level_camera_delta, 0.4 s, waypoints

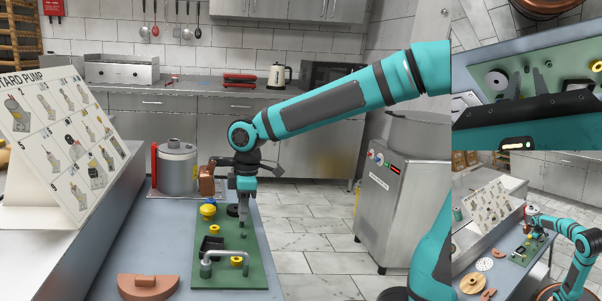R 66 421 758, 0 100 0, 5 0 -100, 25. Camera 469, 2 31 95, 100 -5 0

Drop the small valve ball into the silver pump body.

R500517500500500500500
